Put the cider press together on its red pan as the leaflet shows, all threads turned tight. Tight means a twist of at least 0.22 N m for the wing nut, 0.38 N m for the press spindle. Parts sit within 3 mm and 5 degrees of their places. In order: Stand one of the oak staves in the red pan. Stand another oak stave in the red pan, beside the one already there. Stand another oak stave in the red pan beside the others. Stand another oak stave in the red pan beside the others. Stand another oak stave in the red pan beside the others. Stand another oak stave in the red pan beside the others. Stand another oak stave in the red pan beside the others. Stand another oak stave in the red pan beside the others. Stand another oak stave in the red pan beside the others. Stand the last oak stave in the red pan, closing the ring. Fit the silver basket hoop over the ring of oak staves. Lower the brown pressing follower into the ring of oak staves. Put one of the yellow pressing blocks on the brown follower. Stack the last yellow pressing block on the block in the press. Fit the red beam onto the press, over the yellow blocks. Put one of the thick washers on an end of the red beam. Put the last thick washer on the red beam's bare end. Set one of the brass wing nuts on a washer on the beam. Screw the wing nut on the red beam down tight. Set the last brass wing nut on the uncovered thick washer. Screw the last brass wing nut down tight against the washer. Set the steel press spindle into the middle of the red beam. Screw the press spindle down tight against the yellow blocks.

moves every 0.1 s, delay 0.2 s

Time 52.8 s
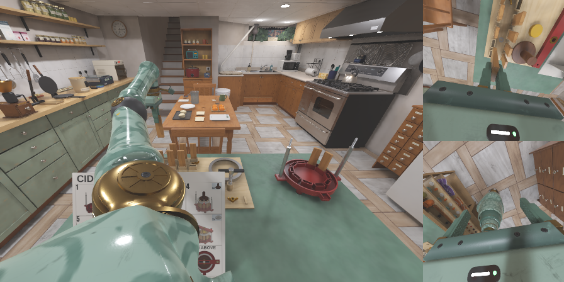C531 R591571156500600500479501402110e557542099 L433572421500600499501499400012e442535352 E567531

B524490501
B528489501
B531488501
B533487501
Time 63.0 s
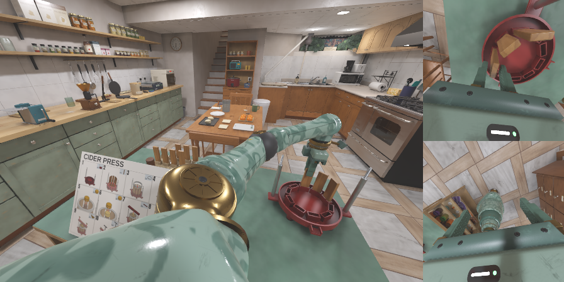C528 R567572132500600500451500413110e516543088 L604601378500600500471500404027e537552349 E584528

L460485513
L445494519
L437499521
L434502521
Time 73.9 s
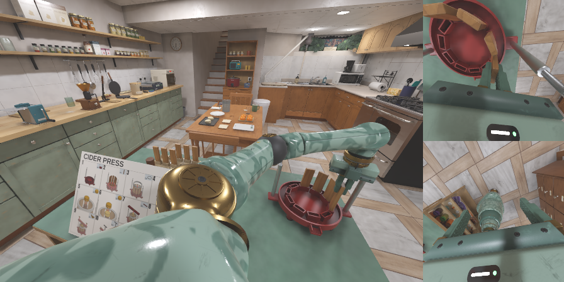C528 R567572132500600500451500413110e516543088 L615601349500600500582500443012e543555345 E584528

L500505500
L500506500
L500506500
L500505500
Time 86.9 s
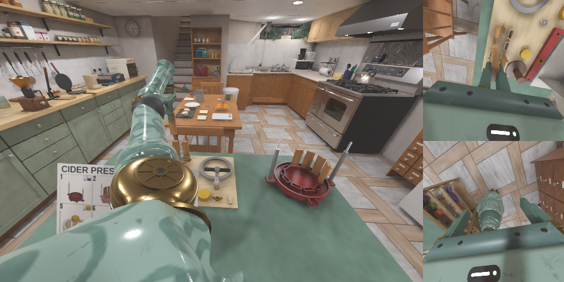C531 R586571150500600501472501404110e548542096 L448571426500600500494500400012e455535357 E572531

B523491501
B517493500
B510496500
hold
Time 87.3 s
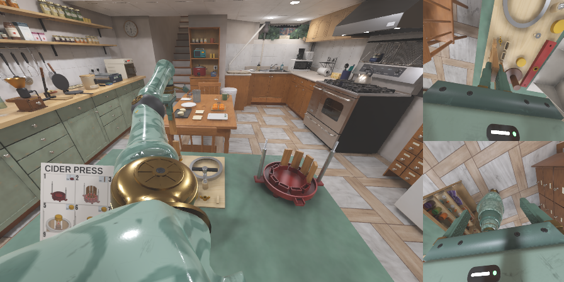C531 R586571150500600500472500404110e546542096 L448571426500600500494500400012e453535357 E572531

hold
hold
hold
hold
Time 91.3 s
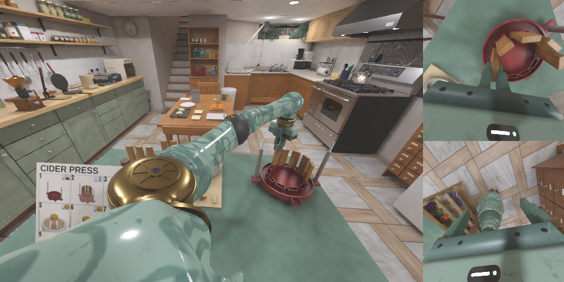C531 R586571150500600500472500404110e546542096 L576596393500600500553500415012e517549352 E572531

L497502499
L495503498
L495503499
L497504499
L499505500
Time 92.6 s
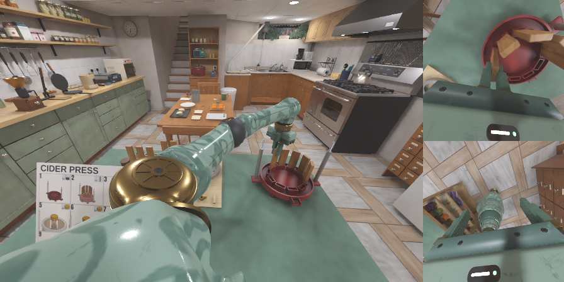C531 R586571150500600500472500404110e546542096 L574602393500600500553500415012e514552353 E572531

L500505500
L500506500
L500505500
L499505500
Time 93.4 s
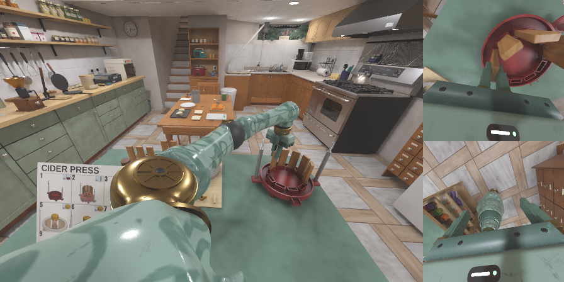C531 R586571150500600501472501404110e546542096 L574605393500600500553500415012e514554353 E572531

hold
hold
hold
L500500500500500500515
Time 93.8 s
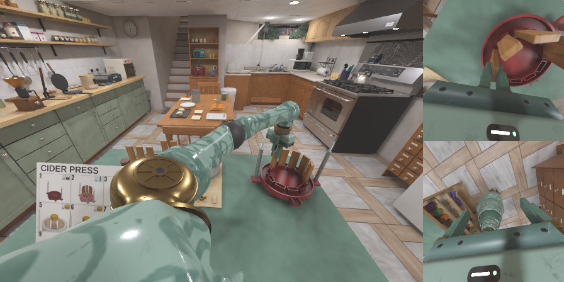C531 R586571150500600500472500404110e546542096 L574605393500600500553500415012e514553353 E572531

hold
hold
hold
L499498500
L499491500
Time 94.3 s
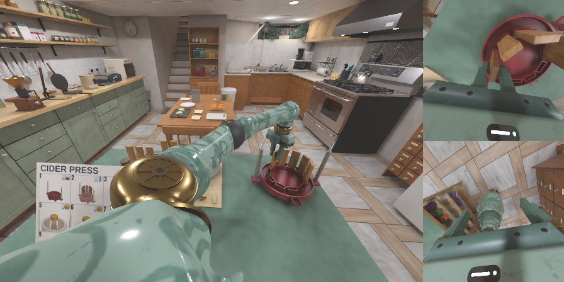C531 R586571150500600500472500404110e546542096 L574605393500600500553500415027e514553353 E572531

L500482500
L500474500
L497470500500501500500
L484470501500502500500
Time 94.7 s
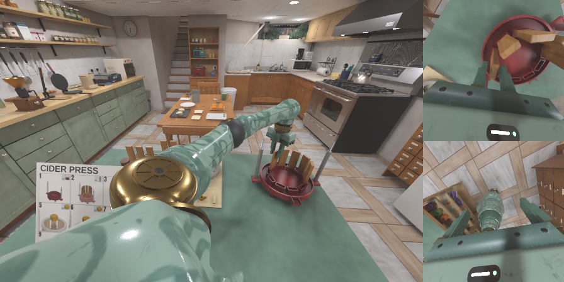C531 R586571150500600500472500404110e546542095 L574600393500600500553500415027e514551353 E572531

L468474504500504500500
L449486506499506500500
L437498507499507500500
L430503508499508501500
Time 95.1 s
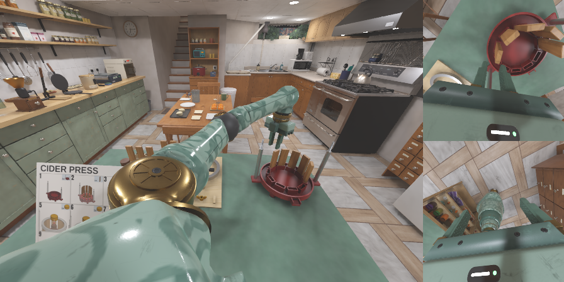C531 R586571150500600500472500404110e546542096 L566589394501600501549500413027e501548358 E572531

L428503508499508501510
L429503508499508500500
L429503508499508500500
L429503508499508500500
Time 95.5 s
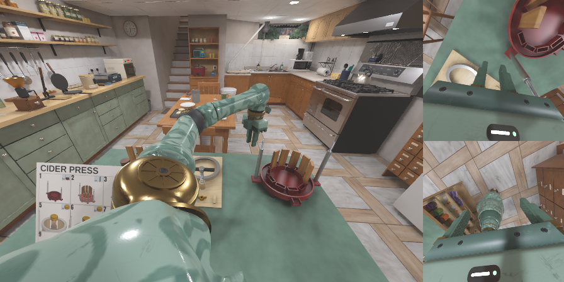C531 R586571150500600501472500404110e546542095 L537589398500600501540501408036e472545361 E572531

L429503508499508501500
L429503508499508501500e453475481
L429503508499508500500e457482479
L430503508500508500500e461487478
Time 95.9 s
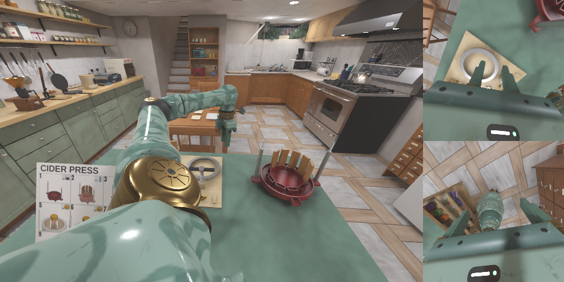C531 R586571150500600501472501404110e546542096 L504591402500600500527500404037e449534355 E572531

L430503508500508500500
L430502509500508500500
L430502509500508500500
L431503508500508501500e478504483
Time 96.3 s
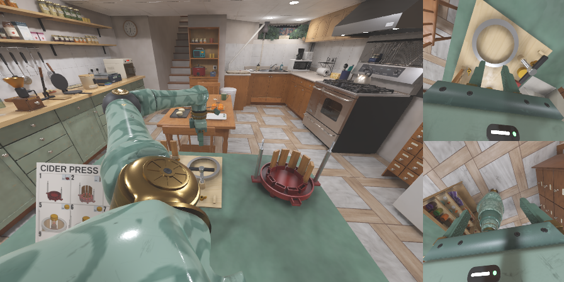C531 R586571150500600501472501404110e546542096 L479593405500600500517500401037e434529346 E572531

L430503508500508501500e481508485
L430503509500508501500e485510488
L432502509500508500500
L438502508500508500500
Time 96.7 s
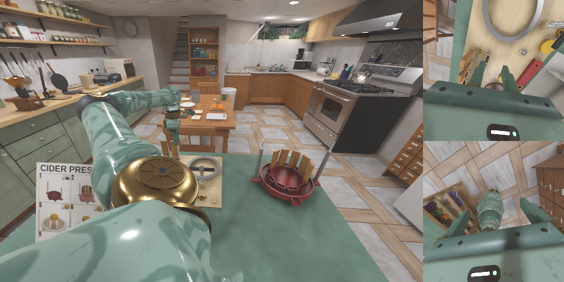C531 R586571150500600501472501404110e546542096 L449594408500600500505500400037e426532339 E572531

L447502507501506501500
L460501505501505501500
L472501504
L485500503500502501500
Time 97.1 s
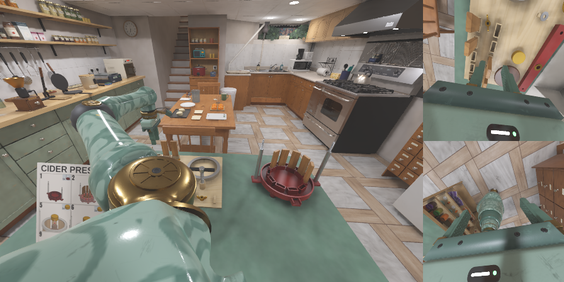C531 R586571150500600501472500404110e546542096 L425595411501600500496500400037e425536339 E572531

L494500502
hold
hold
hold
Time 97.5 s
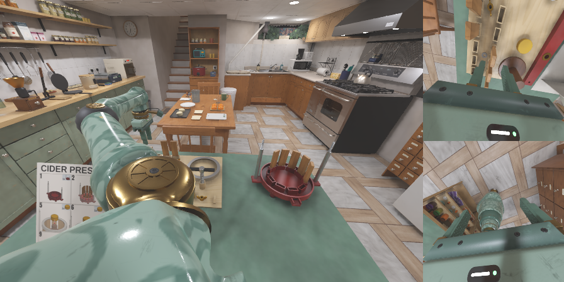C531 R586571150500600500472500404110e546542095 L419596412501600499493500400037e426537340 E572531

L500507500
L499517500
L498528500
L498533500
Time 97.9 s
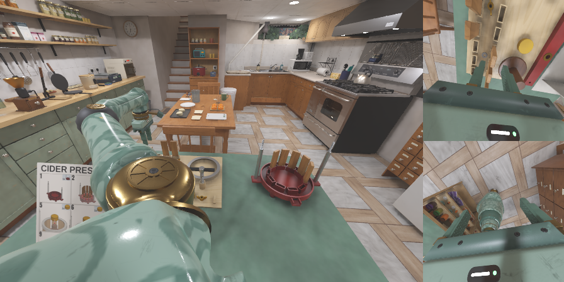C531 R586571150500600500472500404110e546542096 L419599412500600500493500400037e426539340 E572531

L499530500
L499521500
L499510500
L500503500
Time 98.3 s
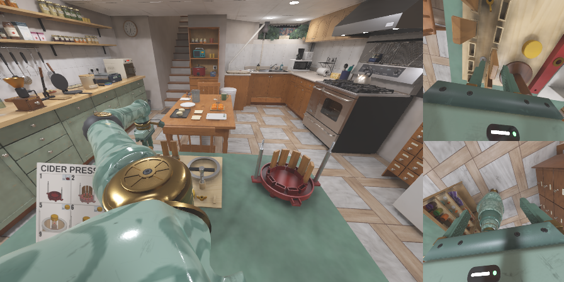C531 R586571150500600500472500404110e546542095 L418611412500600499493499400037e427544341 E572531

hold
L500500500501500500464
hold
hold
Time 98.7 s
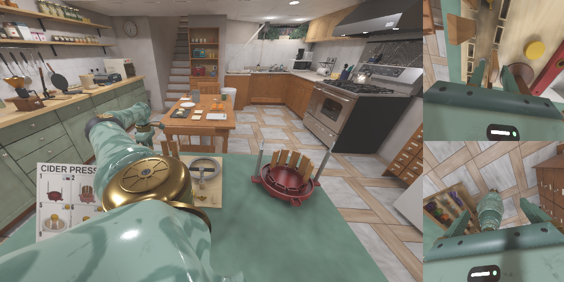C531 R586571150500600500472500404110e546542096 L419612412500600500493500400014e427545341 E572531

hold
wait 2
L500490500
L500481500
L500475499
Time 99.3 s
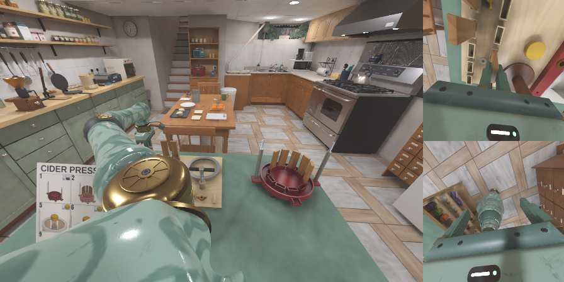C531 R586571150500600500472500404110e546542096 L418612412500600500493500400012e426544341 E572531

L501472498
L504468496
L509467490499499500500
L520473476499498500500
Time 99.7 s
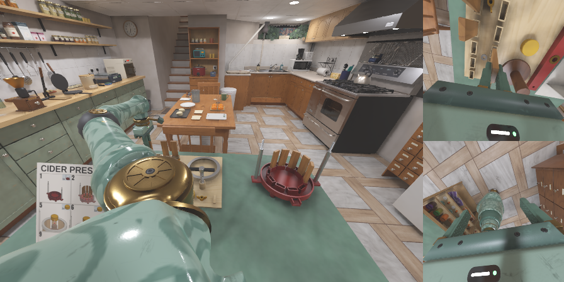C531 R586571150500600500472500404110e546542096 L419601411500600501493501400012e424538339 E572531

L531482461499496500500
L539490450499495499500e475481462
L544495446499494499500e480483465
L546498447499494499500
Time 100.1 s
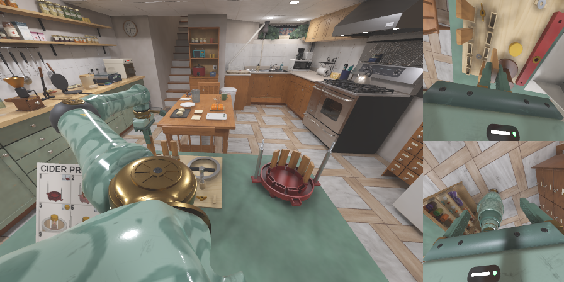C531 R586571150500600500472500404110e546542096 L428591400499600501497501400012e416529327 E572531

L548499448498494499500
L551500451498494498500
L555499456499494498500e503484495
L559499462499493499500e510486508
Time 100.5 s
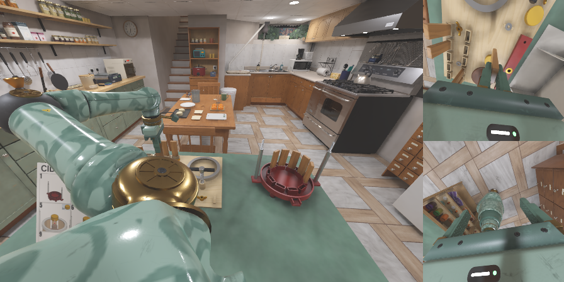C531 R586571150500600500472500404110e546542096 L447590379499600501505501400012e412521317 E572531

L563499469499493499500e517486521
L566499476499493499500e525487532
L568499483499493499500e533491541
L569499490499493499500e539498546
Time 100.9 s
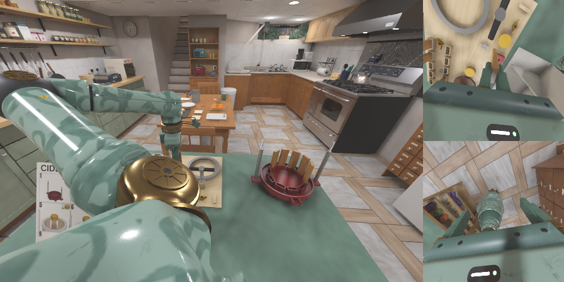C531 R586571150500600500472500404110e546542096 L472589364499600501515501401012e419514324 E572531

L570499495499494499500e544506548
L570499498500494499500e548515548
L571499499500493499500e551525546
L571498500500493499500e555538543
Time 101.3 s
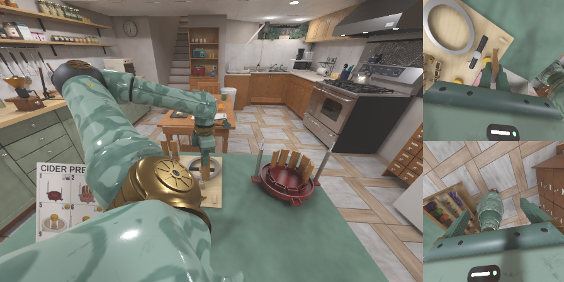C531 R586571150500600500472500404110e546542096 L500588361499600500524500403012e437515343 E572531

L571499500500494499500e559559539
L566499500500494499500e561583531
L561500501500493499500e567590517
L563499501501493499500e574566505
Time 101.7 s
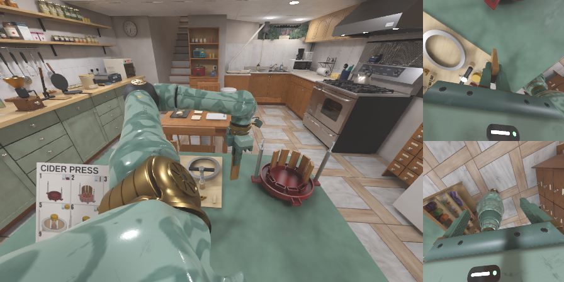C531 R586571150500600500472500404110e546542096 L529587361499600500533500405012e460539359 E572531

L568498499501494499500e577532498
L572496498501494499500e574507494
L572497499501494499500e571497489
L571497500502494499500e570495482
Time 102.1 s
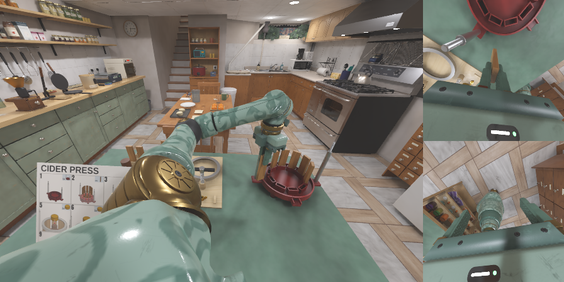C531 R586571150500600500472500404110e546542095 L555587361499600499541499409012e491556359 E572531

L571497500502493498500
L563504499501494498500
L548517499501496499500
L529525500502498499500
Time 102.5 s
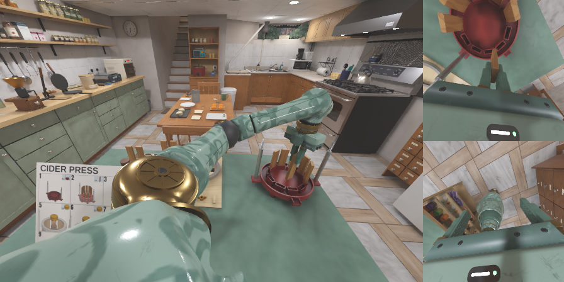C531 R586571150500600500472500404110e546542096 L584587361499600499550499413012e519554350 E572531

L513524500
L503516500
hold
L500501500
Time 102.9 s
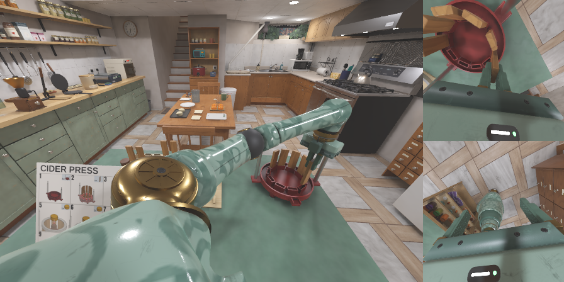C531 R586571150500600500472500404110e546542096 L595596361500600500552500415012e526558344 E572531

hold
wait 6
L499500500500499500500
hold
L499501500
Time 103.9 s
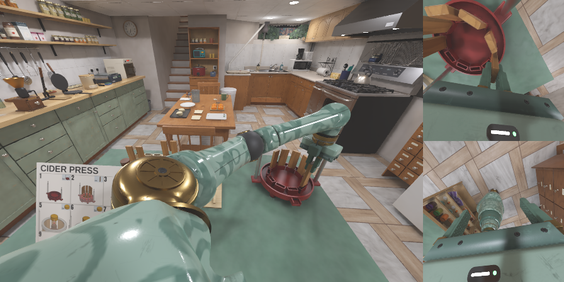C531 R586571150500600500472500404110e546542096 L595597361500600500552500415012e526558344 E572531

L499503499
L499505500
L499505500
L500505500
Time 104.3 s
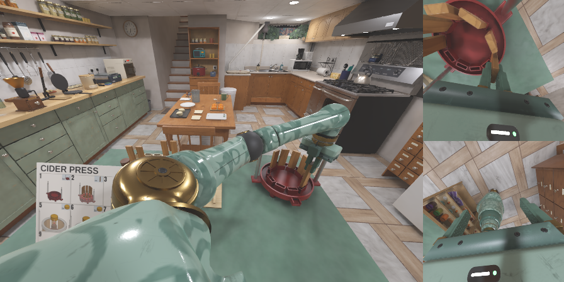C531 R586571150500600500472500404110e546542096 L595598361500600500553500415012e526559344 E572531

L500505500
L500505500
L499505500
L499505500
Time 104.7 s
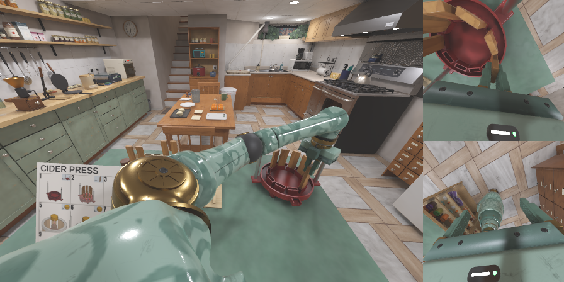C531 R586571150500600500472500404110e546542096 L595600361500600500553500415012e526560344 E572531

L499505500
L500505500
L500505499
L500505499
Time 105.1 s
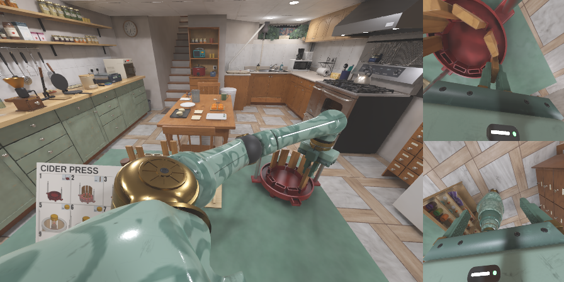C531 R586571150500600500472500404110e546542096 L595603361500600500553500415012e525562344 E572531

L499505500
L499506500
L499506500
L500506500
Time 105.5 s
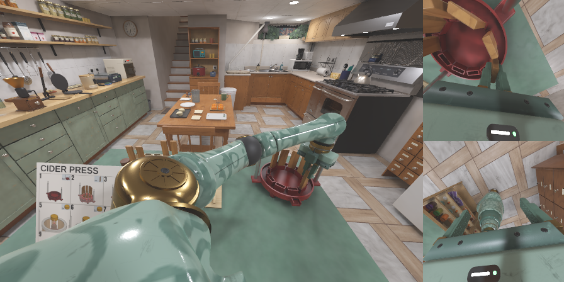C531 R586571150500600500472500404110e546542096 L595605361500600500553500415012e525563343 E572531

L500500500
hold
hold
L499500500
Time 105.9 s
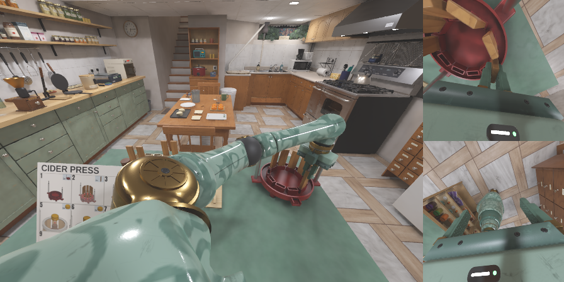C531 R586571150500600500472500404110e546542096 L595605361500600501553501415012e525562343 E572531

hold
hold
L500500500500500500515
hold
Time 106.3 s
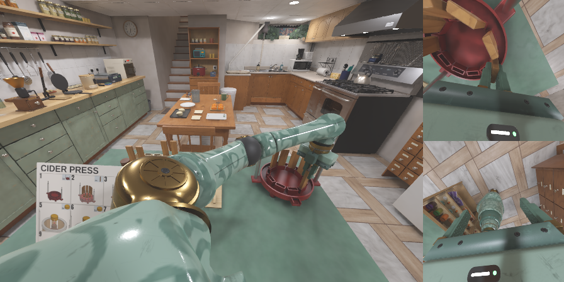C531 R586571150500600500472500404110e546542096 L595605361500600500553500415012e525563344 E572531

hold
hold
L499496500
L499488500
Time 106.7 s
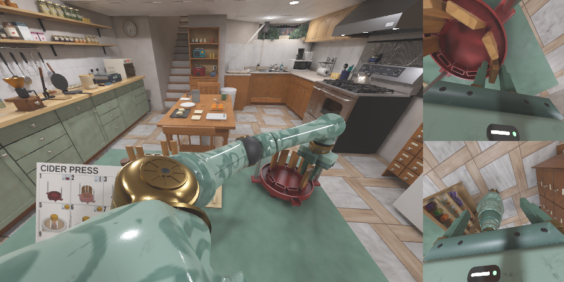C531 R586571150500600500472500404110e546542096 L595605361500600500553500415027e525563343 E572531

L499480500
L499474500
L495470500
L483470499499501500500
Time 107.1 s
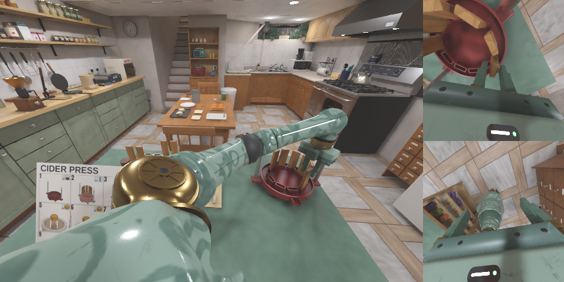C531 R586571150500600500472500404110e546542096 L594598361500600501553500415027e525559344 E572531

L466476499499503500500
L447488500500506501500
L434498500500507501500
L429503499499507501500
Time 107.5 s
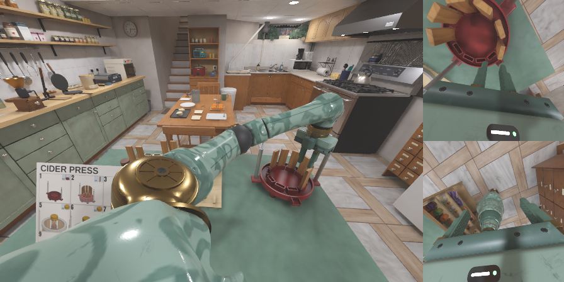C531 R586571150500600501472500404110e546542096 L582589361501600501549500413027e513556353 E572531

L429503501498507501510
L430503506498508501500
L431503512499508501500
L432503518499508501500
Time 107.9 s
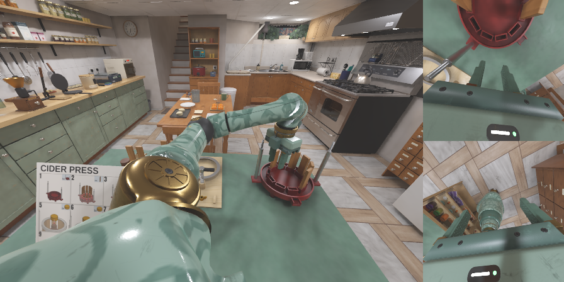C531 R586571150500600501472501404110e546542096 L553590362501600501540500408037e482552361 E572531

L434503524499507501500
L437502530499508501500
L439502534499508501500
L441502537500508500500
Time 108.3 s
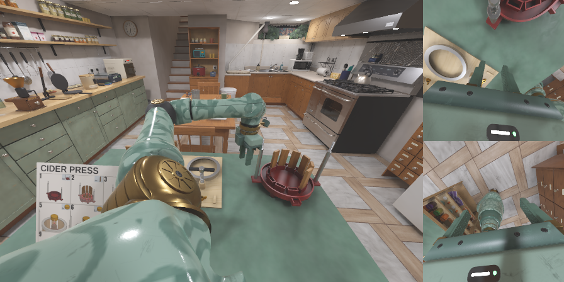C531 R586571150500600501472501404110e546542096 L526591371500600500529500404037e455535357 E572531

L443502539500507500500
L443502540500507500500
L444502540500508500500
L443503540501508500500
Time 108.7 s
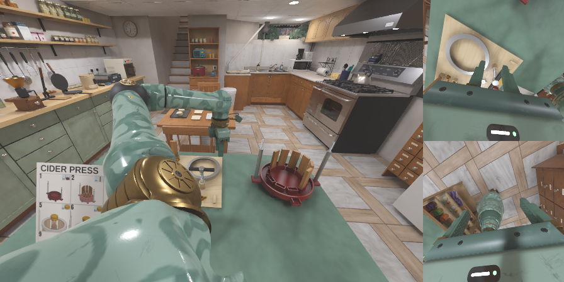C531 R586571150500600501472501404110e546542096 L502592387500600499519499402037e442524350 E572531

L443503539501508501500e488505494
L443502540501508501500e491511497
L444502540500508500500e497512501
L444503540500508501500
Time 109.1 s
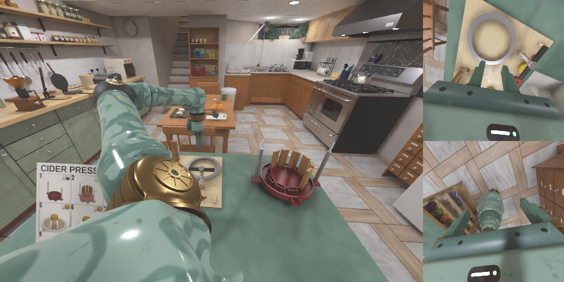C531 R586571150500600501472501404110e546542096 L478594404501600500508500400037e436525347 E572531

L446503538501508501500
L451503535501507501500
L459502530501506501500
L472501522501504501500
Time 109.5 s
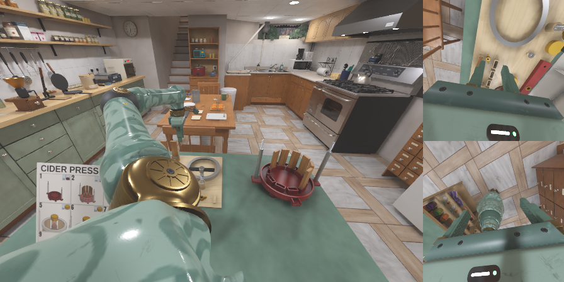C531 R586571150500600501472501404110e546542096 L453595421501600499496499400037e440531350 E572531

L483500513501502501500
L493500506501501501500
L498500502
hold
